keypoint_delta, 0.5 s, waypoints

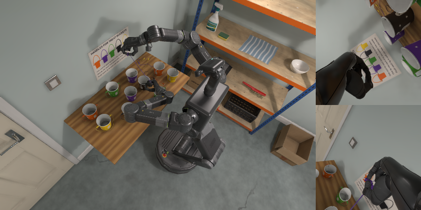R -138 794 839, -31 95 1, -95 -31 2, 0, tips 18 36 106, 19 54 108, 6 45 62, -10 43 56, -22 42 51. L -33 1091 832, -99 12 11, -12 0 -99, 0, tips 17 -40 106, 20 -49 107, 7 -45 63, -10 -43 56, -22 -42 51. Base. Camera 2143, 6 85 52, 100 -7 0

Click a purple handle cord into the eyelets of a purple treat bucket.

R500500500504501500496499500t501513493i504485488r500500500l500500500 L500500500t503483488i504517487m500500500r500500501l500500500 B500500500
